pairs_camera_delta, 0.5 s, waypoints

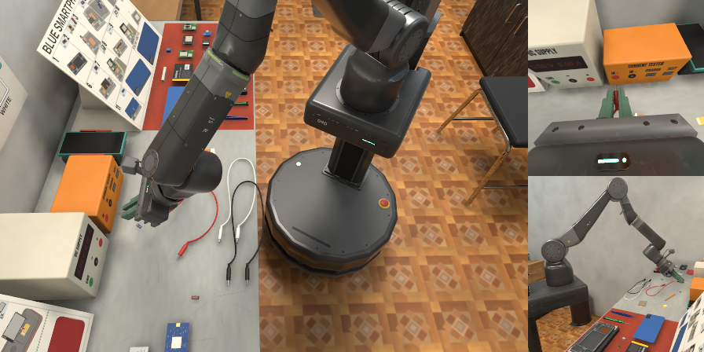R -291 76 756, -75 38 53, -4 -83 55, 8. Base. Camera 751, 2 -55 -83

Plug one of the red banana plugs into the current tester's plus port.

position x=-21 y=+10 z=+14 rotation rx=+0.1 ry=-0.1 rz=+0.5 grip=-8 | base forward=+0 left=+0 turn_left=+0.0
